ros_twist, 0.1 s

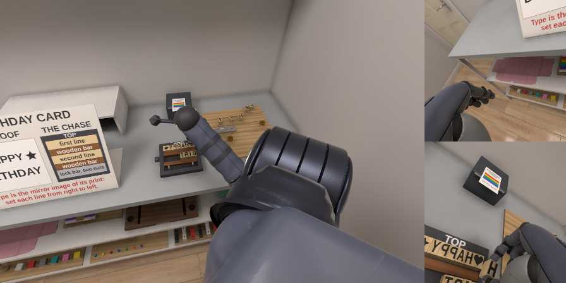R 414 -482 86, -1 0 -100, 45 -89 0, 12, tips 15 27 124, 16 63 125, 7 45 63, -10 43 56, -22 42 51. L 611 227 99, 0 0 -100, -100 0 0, 96, tips 15 12 123, 21 -106 124, 4 -106 125, -13 -107 122, -28 -104 102. Base. Head -60 48. Camera 89 -69 653, 33 -58 -75, -87 -50 0

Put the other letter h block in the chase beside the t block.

right_twist: {linear: {x: 0.082, y: 0.160, z: -0.036}, angular: {x: 0.00, y: -0.01, z: 0.60}}
right_gripper: {position: 0.000}
right_thumb: {thumb_x: 0.000, thumb_y: 0.000, thumb_z: 0.000}
right_index: {index_x: 0.000, index_y: 0.000, index_z: 0.000}
right_middle: {middle_x: 0.000, middle_y: 0.000, middle_z: 0.000}
right_ring: {ring_x: 0.000, ring_y: 0.000, ring_z: 0.000}
right_little: {little_x: 0.000, little_y: 0.000, little_z: 0.000}
left_twist: {linear: {x: 0.000, y: 0.000, z: 0.000}, angular: {x: 0.00, y: 0.00, z: 0.00}}
left_gripper: {position: 0.096}
left_thumb: {thumb_x: 0.000, thumb_y: 0.000, thumb_z: 0.000}
left_index: {index_x: 0.000, index_y: 0.000, index_z: 0.000}
left_middle: {middle_x: 0.000, middle_y: 0.000, middle_z: 0.000}
left_ring: {ring_x: 0.000, ring_y: 0.000, ring_z: 0.000}
left_little: {little_x: 0.000, little_y: 0.000, little_z: 0.000}
cmd_vel: {linear: {x: 0.000, y: 0.000}, angular: {z: 0.00}}
head: {pan: 0.00, tilt: 0.00}
